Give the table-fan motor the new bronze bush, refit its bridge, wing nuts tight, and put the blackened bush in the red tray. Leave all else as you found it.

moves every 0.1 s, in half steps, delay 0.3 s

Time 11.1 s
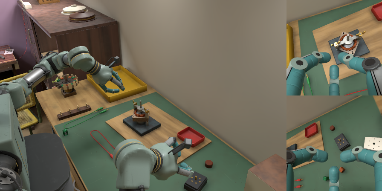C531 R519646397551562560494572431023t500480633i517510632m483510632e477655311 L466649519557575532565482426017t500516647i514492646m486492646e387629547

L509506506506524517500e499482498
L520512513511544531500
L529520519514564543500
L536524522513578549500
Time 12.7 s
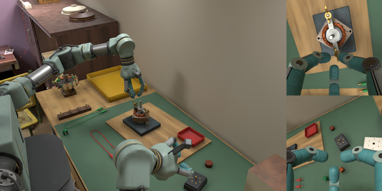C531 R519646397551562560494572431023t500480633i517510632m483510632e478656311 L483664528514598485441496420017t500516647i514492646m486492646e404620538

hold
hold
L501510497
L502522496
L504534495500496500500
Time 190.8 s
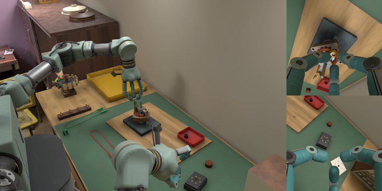C531 R519646397551561560576500435024t500480633i517509633m483510633e476649306 L482667529511598486466517592017t500517646i515492646m486492647e404616538

L501522497505536492500
L501514497512592485500
L499506498518624479500
L499502498518640476500t500499501
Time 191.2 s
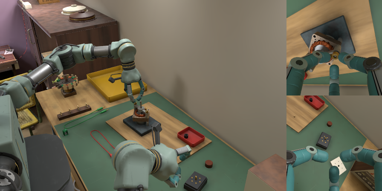C531 R519646397551561560576500435024t500480633i517509633m483510633e476649306 L482670528513598484429521568017t500517646i515492646m486492647e404618538

L499500498519646474500
L499498498519648474500
L499498498519650474500
L499496498520650475500
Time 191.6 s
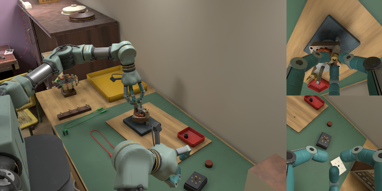C531 R518646397551561560576500435024t500480633i517509633m483510633e476649306 L482672528513598484491517598017t500517647i515492646m486492647e404618538

L499496498520650475500
L498496497520648475500t500499499
L498496497519648474500
L498498497519650474500
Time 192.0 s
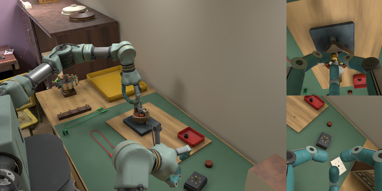C531 R519646397551561560576500435024t500480633i517509633m483510633e476650306 L482672528513598483560505579017t500517647i515492646m486492647e404617538

L498496497519650474500
L496496498520650475500
L496496498520648475500t500498499
L497498499520648475500
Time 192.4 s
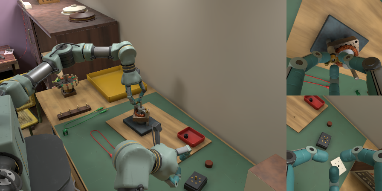C531 R519646397551561560576500435024t500480633i517509633m483510633e476649306 L482672528513598484599488508017t500517647i515492646m486492647e404616538

L497498499519650474500
L497498499519650474500
L496498500519650474500
L496498500520648475500
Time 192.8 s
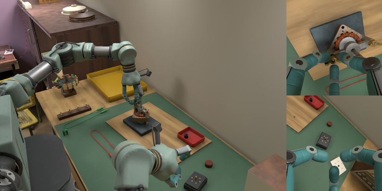C531 R519646397551561560576500435024t500480633i517509633m483510633e475649306 L483672528513598484569480431017t500517647i515492646m486492647e404615538

L496498500520646475500
L497492502518632476500t500498499
L495486503514610481500
L494476506508560490500
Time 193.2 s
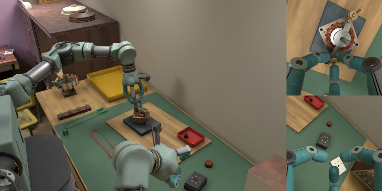C531 R519646397551561560576500435024t500480633i517509633m483510633e475649306 L482672527513598483492484402017t500517647i515492646m485492647e404614538

L493468507503516498500
L493474504498492501500
L496484500t500500499
L497492499t500501500
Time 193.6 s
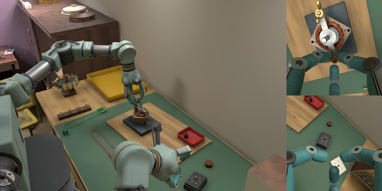C531 R519646397551561560576500435024t500480633i517509633m483510633e476649306 L482671528513598484433496426017t500517647i515492646m486492647e404613537

Lt500501501
Lt500501501
L497498499
L497498499499482503500
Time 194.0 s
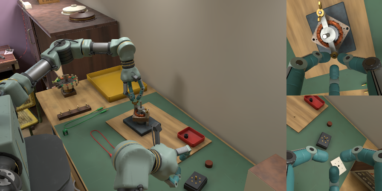C531 R518646397551561560576500435024t500480633i517509633m483510633e476649306 L482668528513598483436495423016t500515645i515492646m486492647e403611537

L497498499494448509500
L497498499488410515500
L497498499484380520500
L497498499482360524500
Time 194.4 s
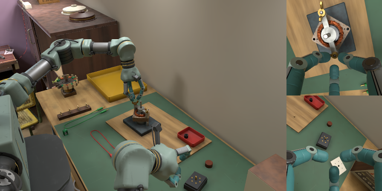C531 R519646397551561560576500435024t500480633i517509633m483510633e476649306 L482667528513598484443494418017t500516646i515492646m486492647e403611537

L497498499480352525500
L497498499480348525500
L497498499480346525500
L497498499481346526500
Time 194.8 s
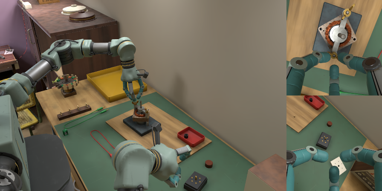C531 R519646397551561560576500435024t500480633i517509633m483510633e476649306 L482668528513598484502483401017t500516646i515492646m486492647e403612537

L497498499480346527500
L497498499480346525500
L497498499480346525500
L497496499480346525500
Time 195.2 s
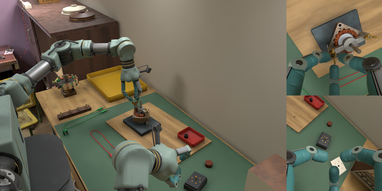C531 R519646397551561560576500435024t500480633i517509633m483510633e476649306 L482668528513598484578480440017t500516646i515492646m486492647e403613538

L497496499479346526500
L497498499479346526500
L497498499480346527500
L497498499481348526500
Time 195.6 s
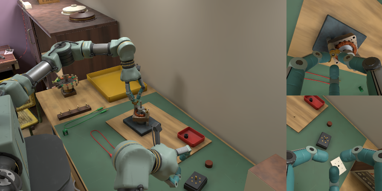C531 R519646397551561560576500435024t500480633i517509633m483510633e476649306 L482667528513598484597491523017t500516646i515492646m486492647e403614538

L497496499481348526500
L499496498480346525500
L497498499480346525500
L497498499480346525500e508506497
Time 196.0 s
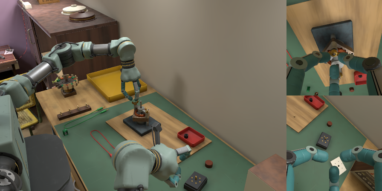C531 R519646397551561560576500435024t500480633i517509633m483510633e476649306 L482668528513598484546509589017t500516646i515492646m486492647e404616538

L497498499480346525500
L498498501479346526500
L497498499479346526500
L499504498482362524500
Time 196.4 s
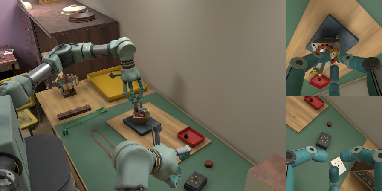C531 R519646397551561560576500435024t500480633i517509633m483510633e476649306 L482668528513598484461520590017t500516646i515492646m486492647e404617538

L500516496486388519500
L501524494492444510500
L501524494502510499500
L501516497509572487500
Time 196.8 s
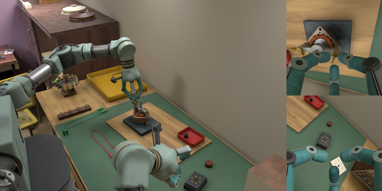C531 R519646397551561560576500435024t500480633i517509633m483510633e476650306 L482668528513598484404516522017t500516646i515492646m486492647e404619538

L498510497516616480500
L498504497518640476500
L498500497520650475500
L498498497520652475500m502498499
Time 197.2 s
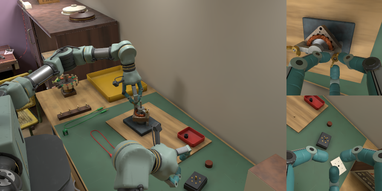C531 R519646397551561560576500435024t500480633i517509633m483510633e476650306 L482672528513598484408518534017t500516646i515492646m485493647e404621539

L498498497520654475500
L497496499519654474500m503497499
L497496499519654474500
L497496499519654474500
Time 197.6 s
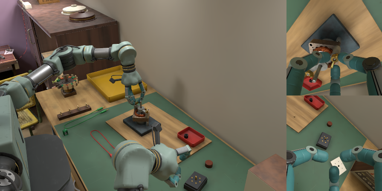C531 R519646397551561560576500435024t500480633i517509633m483510633e476650306 L482672528513598484466520592017t500516646i515492646m484493647e404619538

L496496498520654473500m504497500
L496496498521654474500m504496500
L496498498521654474500
L496498500521654474500
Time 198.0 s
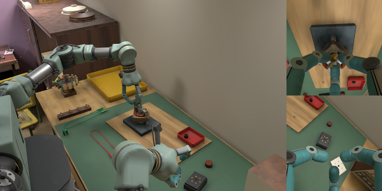C531 R519646397551561560576500435024t500480633i517509633m483510633e476650306 L483672528513598483560506580017t500516646i515492646m485493647e404618538

L496498500519654474500
L497498502519654474500
L497498502519654474500i499500500
L497500502521654474500
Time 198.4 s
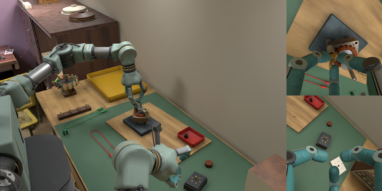C531 R519646397551561560576500435024t500480633i517509633m483510633e476650306 L483672527513598484598490517017t500516646i515492646m486492647e404616538

L497500502521652474500m503498499
L498500504520654473500
L499498503519654474500
L499498503519654474500
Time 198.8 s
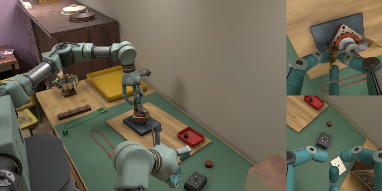C531 R519646397551561560576500435024t500480633i517509633m483510633e476650306 L482672527512598484574480435017t500516646i514492646m486491647e404615538

L498498501520654473500
L498496501520646475500
L498490501518632476500
L499482503514592484500
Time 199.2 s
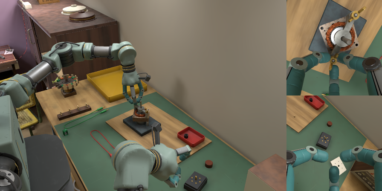C531 R518646397551561560576500435024t500480633i517509633m483510633e476650306 L482672528512598483496484401017t500516646i514492646m486491646e404615538

L498470504505540492500
L496468505500504500500
L497476502498492501500
Lm501500500
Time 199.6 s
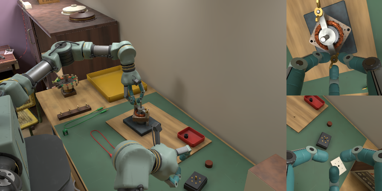C531 R519646397551561560576500435024t500480633i517509633m483510633e476650306 L482671528513598484434496425017t500516646i514492646m486491647e404613538

L497494499500496500500m499502500
Lm498502500
hold
hold
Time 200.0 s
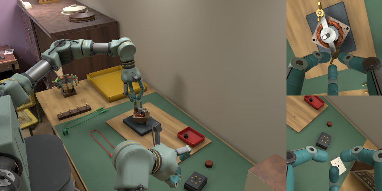C531 R519646397551561560576500435024t500480633i517509633m483510633e476650306 L482668528512598484435496424016t500516646i514492646m488490646e404611537

L497498499496466505500
L497498499490430511500
L497498499486390519500
L497498499482368521500
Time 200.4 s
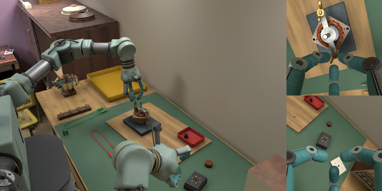C531 R519646397551561560576500435024t500480633i517509633m483510633e476650306 L482668528513598484436496423017t500516646i514492646m486491646e403611537

L497498499482354524500
L497498499480348525500
L497498499480346525500
L497498499480346525500
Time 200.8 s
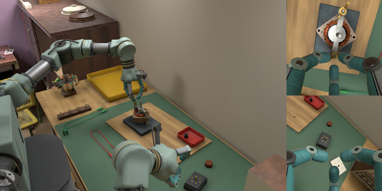C531 R519646397551561560576500435024t500480633i517509633m483510633e476650306 L482668528513598484491485402017t500516646i514492646m486491646e403612537

L497498499480346525500
L497498499480348525500
L497498499479346526500e508502497
L497496499479346526500
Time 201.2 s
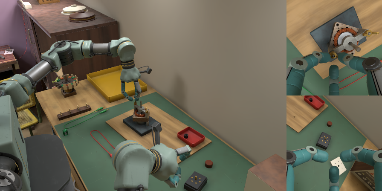C531 R519646397551561560576500435024t500480633i517509633m483510633e476650306 L482668528513598484578480440017t500516646i514492646m486491646e403613538

L497496499480346525500
L497496499480348525500
L497498499480348525500
L497498499479346526500
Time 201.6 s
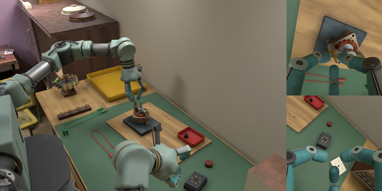C531 R519646397551561560576500435024t500480633i517509633m483510633e476649306 L482668528513598484599489512017t500516646i514492646m486491646e403614538

L497498499480346527500
L497498499479346526500
L497498499481346526500
L497498499480346525500
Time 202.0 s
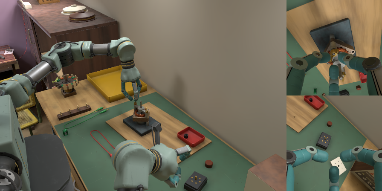C531 R519646397551561560576500435024t500480633i517509633m483510633e475649306 L482668528513598484555506583017t500516646i514492646m486491646e403615538

L499496498480348525500
L497498499480348525500
L497498499479346526500
L497500499480350525500
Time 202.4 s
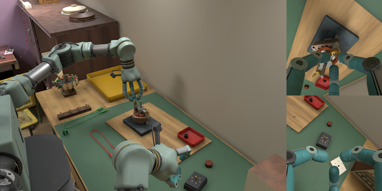C531 R519646397551561560576500435024t500480633i517509633m483510633e475649306 L482668528513598484471519594017t500516646i514492646m486491646e403616538

L501510497482374521500
L501520494488412515500
L501524494498478504500
L500520496505542492500
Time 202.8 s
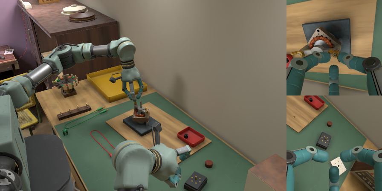C531 R519646397551561560576500435024t500480633i517509633m483510633e475649306 L482668528513598484409518538017t500516646i514492646m486491646e404618539

L499514498514596484500
L497506499516630478500
L497502499520646475500i501502500
L497500499520652475500
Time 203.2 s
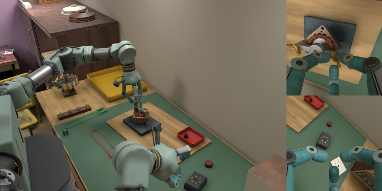C531 R519646397551561560576500435024t500480633i517509633m483510633e475649306 L482672528513598484408518535017t500516646i513490647m486491646e404621539

L496500500520652475500i502504500
L498498501520652475500
L497498502520652473500
L498498501520654473500i502505500
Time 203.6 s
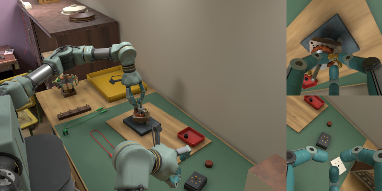C531 R519646397551561560576500435024t500480633i517509633m483510633e475649306 L483673527513598484467520592017t500516646i513489647m486491646e404619538

L497498502520654473500
L497498499521654474500
L498498501521654474500i502505500m499500501
L498500501521654474500
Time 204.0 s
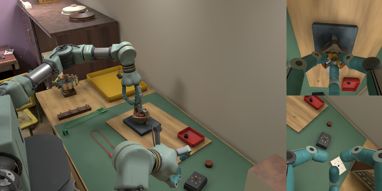C531 R519646397551561560576500435024t500480633i517509633m483510633e475649306 L482672528513598484541510591017t500516646i514490647m487492646e404618538

L498498501519654474500
L498498501519654474500
L500498500520654473500
L500498500520654473500
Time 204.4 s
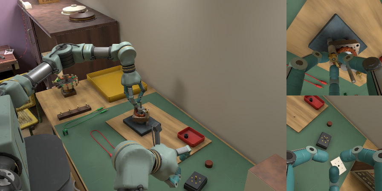C531 R518646397551561560576500435024t500480633i517509633m483510633e476649306 L482672527513598484596492527017t500516646i515492647m485492647e404617538

L502498499520654473500
L502498499520654473500i501504499
L501496497520654473500
L501496497519654474500
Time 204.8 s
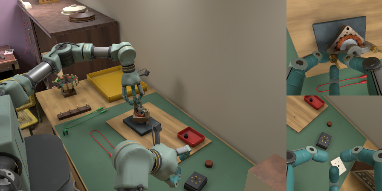C531 R518646397551561560576500435024t500480633i517509633m483510633e476649306 L482673528513598484574480436017t500516646i514492647m485492647e404615538

L500494496520654475500
L500494496520652475500
L498490497518640476500
L496484498515616479500
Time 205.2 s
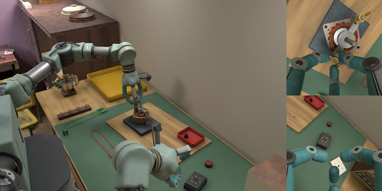C531 R519646398551561560576500435024t500480633i517509633m483510633e476649306 L482673528513598484507483402017t500516646i514492646m485492647e404615538

L494474502509566487500
L492468503502520496500
L492474503498494501500
L495484503i499499500
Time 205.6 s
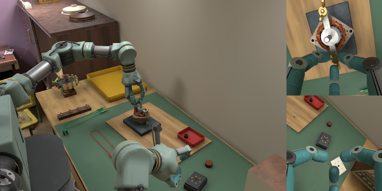C531 R519646397551561560576500435024t500480633i517509633m483510633e475649306 L483671528513598484434496425017t500516646i515493647m485492647e404613538

Li499497501
L498496501
hold
hold
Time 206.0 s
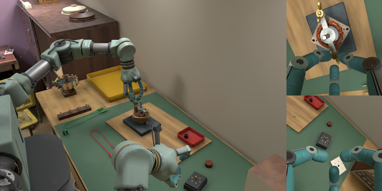C531 R518646397551561560576500435024t500480633i517509633m483510633e475649306 L482668528513598483435496424017t500516646i515495646m485492647e403612537

L497498499497466507500
L497498499491430513500
L497498499488394518500
L497498499482372521500
L497496499482358524500
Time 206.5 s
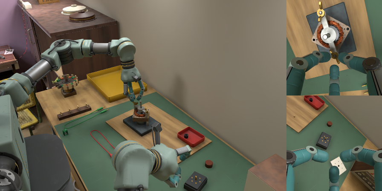C531 R519646397551561560576500435024t500480633i517509633m483510633e476649306 L482668528513598483438495422017t500516646i515492647m485492647e403612537

L497496499480352525500
L497498499480350525500
L497498499480352525500
L497498499480352525500
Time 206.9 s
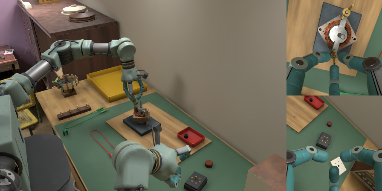C531 R519646397551561560576500435024t500480633i517509633m483510633e475649306 L482668528513598484500483401017t500516646i515492647m485492647e403612538

L497496499480352525500
L497498499481350526500e507502496
L497498499481350526500
L497496499481350526500
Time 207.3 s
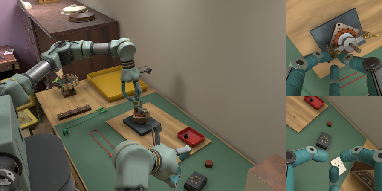C531 R519646397551561560576500435024t500480633i517509633m483510633e475649306 L482668528513598483574479437017t500516646i515492647m485492647e403613538

L497496499482350524500
L497496499482350524500
L497498499480350525500
L497498499480350525500
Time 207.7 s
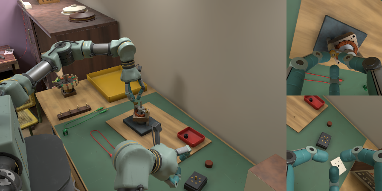C531 R519646397551561560576500435024t500480633i517509633m483510633e476649306 L482668528513598484598490516017t500516646i515492647m485492647e404614538

L497498499480350525500
L497498499480350525500
L497498499480352525500
L497498499480352525500
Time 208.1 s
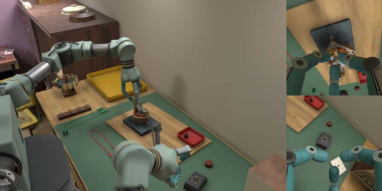C531 R519646397551561560576500435024t500480633i517509633m483510633e476649306 L482668528513598484554507584017t500516646i515492647m485492647e403615538

L497496499480350525500
L497498499480350525500
L497498499480352525500
L499502498482356524500
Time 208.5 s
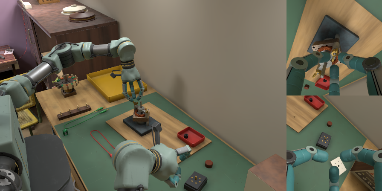C531 R519646397551561560576500435024t500480633i517509633m483510633e476649306 L482668528513598484472519594017t500516646i515492647m485492647e403616538

L499506498484370522500
L500518496
L501526494496476505500
L501524494506546491500
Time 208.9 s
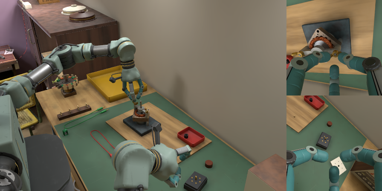C531 R519646397551561560576500435024t500480633i517509633m483510633e476649306 L482668528513598484406517530017t500516646i515492647m485492647e404619539

L501514497512598482500
L500504500516630478500
L499500503520644475500
L498500501520650475500
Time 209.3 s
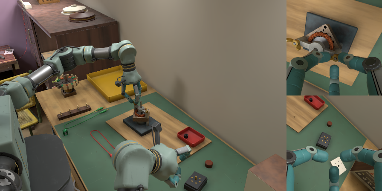C531 R519646397551561560576500435024t500480633i517509633m483510633e476649306 L482672528512598484402515513017t500517647i515492647m485492647e404621539

L498500501520650475500
L500498500519650474500
L500498500519652474500
L500496500519652474500i499499500
